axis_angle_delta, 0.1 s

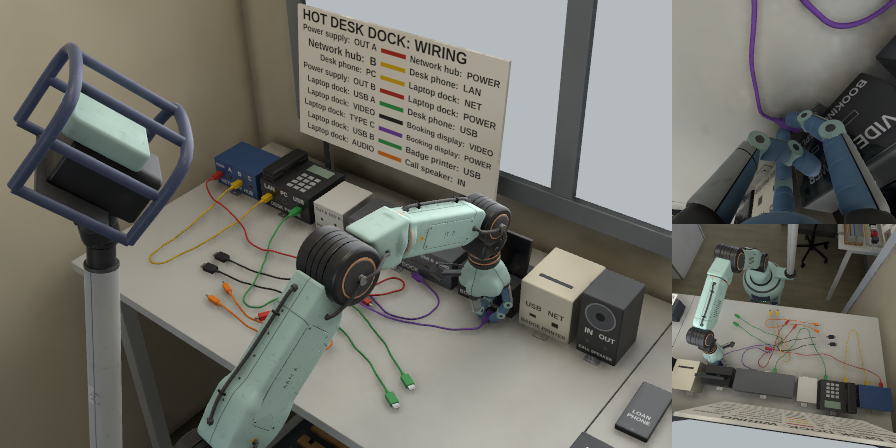R 619 -82 17, 8 0 -100, 100 3 8, 20, tips 0 28 102, 10 5 147, -13 7 148. Base. Camera -501 -759 1179, 59 56 -58, 65 -76 -7

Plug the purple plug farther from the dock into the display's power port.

position: -1.0 0.0 0.3; rotation: 0.00 0.00 -1.00 3.0; gripper: 0.6; thumb: 0.0 0.0 -0.1; index: -1.0 -0.1 -0.5; middle: 1.1 -0.2 -0.4
base: 0.0 0.0 0.0
